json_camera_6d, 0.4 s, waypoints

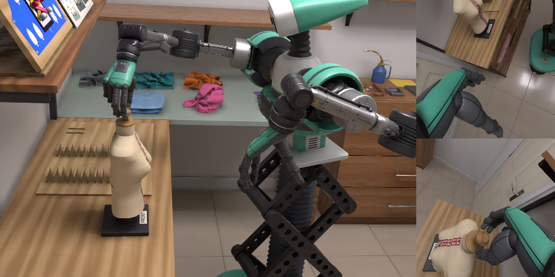R -234 -80 1452, -7 91 41, -20 39 -90, 37, tips 14 21 124, 24 73 125, 6 73 125, -10 41 66, -21 39 60. L 148 92 1150, 25 94 23, 82 -8 -57, 96, tips 15 12 123, 21 -106 124, 4 -106 125, -13 -107 122, -28 -104 102. Base. Camera 910, 6 -91 -41
{"right": {"position": [-0.234, -0.080, 1.452], "rotation": [0.976, 0.146, -0.159, -0.204, 0.387, -0.899], "gripper": 0.037, "thumb": [0.014, 0.021, 0.124], "index": [0.024, 0.073, 0.125], "middle": [0.006, 0.073, 0.125], "ring": [-0.010, 0.041, 0.066], "little": [-0.021, 0.039, 0.060]}, "left": {"position": [0.148, 0.092, 1.150], "rotation": [0.513, -0.329, 0.793, 0.821, -0.082, -0.565], "gripper": 0.096, "thumb": [0.015, 0.012, 0.123], "index": [0.021, -0.106, 0.124], "middle": [0.004, -0.106, 0.125], "ring": [-0.013, -0.107, 0.122], "little": [-0.028, -0.104, 0.102]}, "base": [0.000, 0.000, 0.000]}

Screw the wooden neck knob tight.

{"right": {"position": [-0.233, -0.079, 1.453], "rotation": [0.995, 0.029, 0.099, 0.079, 0.411, -0.908], "gripper": 0.029, "thumb": [0.015, 0.023, 0.124], "index": [0.024, 0.070, 0.125], "middle": [0.007, 0.073, 0.125], "ring": [-0.010, 0.040, 0.065], "little": [-0.021, 0.039, 0.060]}, "left": {"position": [0.148, 0.093, 1.150], "rotation": [0.509, -0.331, 0.795, 0.823, -0.085, -0.562], "gripper": 0.096, "thumb": [0.015, 0.012, 0.123], "index": [0.021, -0.106, 0.124], "middle": [0.004, -0.106, 0.125], "ring": [-0.013, -0.107, 0.122], "little": [-0.028, -0.104, 0.102]}, "base": [0.000, -0.001, 0.000]}
